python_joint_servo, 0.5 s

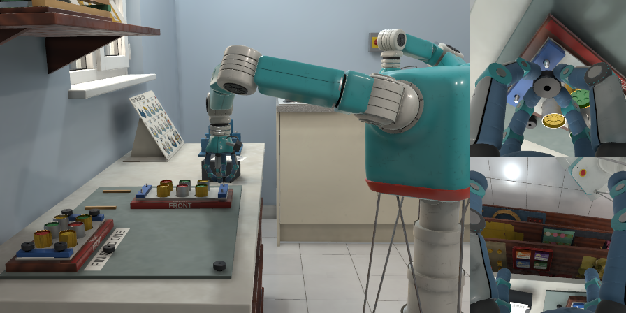R joints 80 81 -42 138 119 -101 -9, 281 -266 257, 0 0 -100, 0 100 0, 126, tips 0 -73 123, 72 0 123, 0 72 123, -72 0 123. L joints 98 57 -105 86 -72 67 163, 530 279 90, 0 0 -100, -52 85 0, 21, tips 0 17 122, 18 0 122, 0 -18 123, -17 0 122. Torso joints 399. Base. Camera -506 1372 457, 65 -73 -20, -75 -66 -2
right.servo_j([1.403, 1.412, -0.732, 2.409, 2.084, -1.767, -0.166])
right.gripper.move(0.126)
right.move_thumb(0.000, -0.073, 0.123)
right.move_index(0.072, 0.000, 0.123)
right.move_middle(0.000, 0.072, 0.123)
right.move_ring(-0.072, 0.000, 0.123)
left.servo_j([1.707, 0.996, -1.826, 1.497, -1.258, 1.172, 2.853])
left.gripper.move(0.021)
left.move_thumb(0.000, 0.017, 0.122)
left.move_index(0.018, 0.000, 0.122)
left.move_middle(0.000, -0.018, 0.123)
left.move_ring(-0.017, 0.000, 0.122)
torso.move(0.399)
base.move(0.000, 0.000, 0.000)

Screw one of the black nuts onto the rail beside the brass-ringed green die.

left.servo_j([1.686, 0.994, -1.833, 1.508, -1.276, 1.145, 2.861])
left.gripper.move(0.006)
left.move_thumb(0.000, 0.005, 0.116)
left.move_index(0.001, 0.000, 0.113)
left.move_middle(0.000, 0.001, 0.113)
left.move_ring(0.000, 0.000, 0.114)
